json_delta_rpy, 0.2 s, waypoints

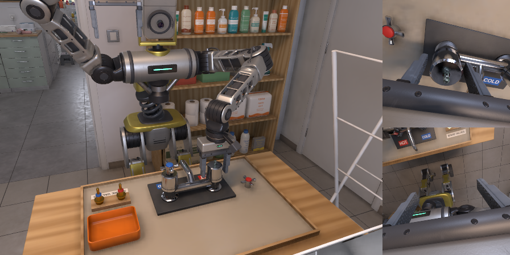R 292 -178 1328, 0 0 -100, 0 -100 0, 110. L 491 63 923, 0 0 -100, -2 -100 0, 68. Base. Camera 1138 -274 1437, -84 33 -44, 35 94 2

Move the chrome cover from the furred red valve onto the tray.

{"left": {"position": {"x": 0.1, "y": 0.1, "z": 0.9}, "grip": 0.26}, "base": {"forward": -0.2, "left": 0.0, "turn_left": 0.0}}
